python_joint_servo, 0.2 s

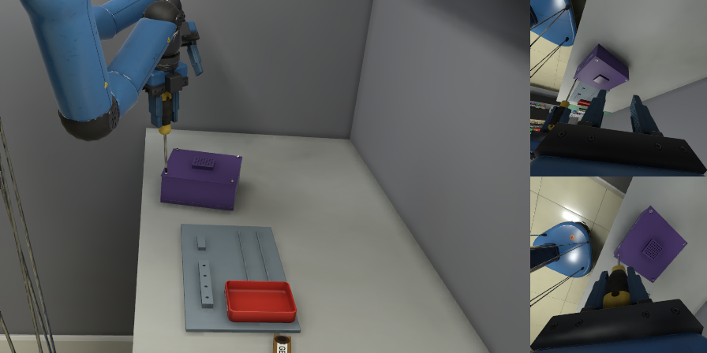R joints -43 18 100 -1 -109 120, 428 110 213, 11 9 -99, 97 22 13, 31. L joints 27 32 74 39 -113 -101, 587 329 247, 11 -59 -80, 99 7 9, 44. Torso joints 842. Base. Camera -186 -1236 735, 51 76 -40, 85 -51 11
right.servo_j([-0.758, 0.308, 1.739, -0.013, -1.902, 2.092])
right.gripper.move(0.031)
left.servo_j([0.468, 0.566, 1.298, 0.673, -1.969, -1.762])
left.gripper.move(0.044)
torso.move(0.842)
base.move(0.000, 0.000, 0.000)

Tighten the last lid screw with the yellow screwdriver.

right.servo_j([-0.753, 0.312, 1.730, -0.007, -1.901, 2.452])
right.gripper.move(0.000)
left.servo_j([0.468, 0.567, 1.297, 0.673, -1.969, -1.762])
